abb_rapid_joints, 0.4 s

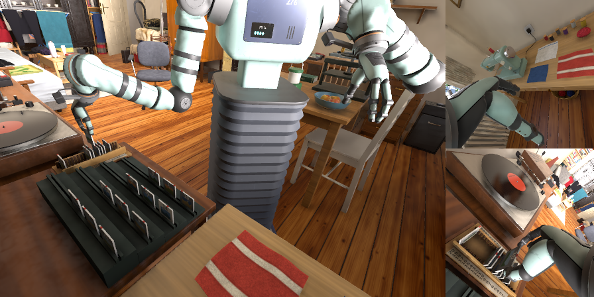R joints 5 5 60 114 28 -145 123, 149 -570 877, 11 11 -99, -73 -67 -15, 30, tips 13 10 104, 13 68 105, 5 38 53. L joints 49 40 -42 136 94 -147 131, 389 114 1060, 0 0 -100, -100 0 0, 81, tips 13 10 103, 18 -89 104, 3 -90 105. Torso joints 329. Base. Camera 807 -256 1217, -84 15 -52, 13 99 7
T_ROB_R: MoveAbsJ [5.2,4.9,60.1,114.3,28.4,-145.0,123.3], vmax, fine, tool0;
T_ROB_R: g_MoveTo 30.2;
T_ROB_R: Set_thumb [12.8,10.4,104.3];
T_ROB_R: Set_index [13.3,68.5,105.2];
T_ROB_R: Set_middle [5.2,37.8,52.9];
T_ROB_L: MoveAbsJ [49.0,39.7,-41.5,135.7,93.8,-146.8,131.3], vmax, fine, tool0;
T_ROB_L: g_MoveTo 80.6;
T_ROB_L: Set_thumb [12.7,10.3,103.3];
T_ROB_L: Set_index [17.8,-89.1,104.3];
T_ROB_L: Set_middle [3.5,-89.6,105.2];
Set_torso [328.5];
Set_base [0.0,0.0,0.0];

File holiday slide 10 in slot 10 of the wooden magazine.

T_ROB_R: MoveAbsJ [2.2,5.2,57.0,110.2,26.7,-138.9,123.5], vmax, fine, tool0;
T_ROB_R: g_MoveTo 14.8;
T_ROB_R: Set_thumb [13.1,18.5,103.6];
T_ROB_R: Set_index [13.8,60.6,104.5];
T_ROB_R: Set_middle [5.2,37.3,53.5];
Set_base [0.0,-0.1,0.0];
